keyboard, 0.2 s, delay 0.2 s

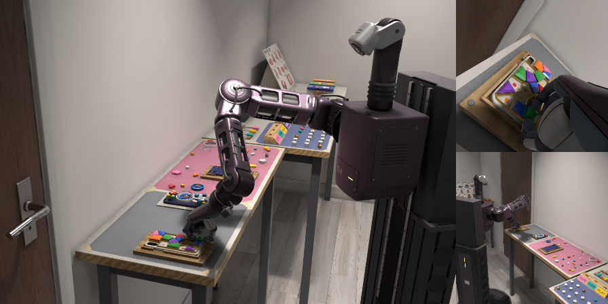R -57 655 1114, 0 100 0, -96 0 27, 7, tips 15 24 90, 15 52 92, 6 36 60, -9 34 53, -18 33 49. Base. Camera 1500, 1 34 94, 100 -3 0

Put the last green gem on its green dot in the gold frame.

> z7 thumb 0 -5 1 index 0 4 1
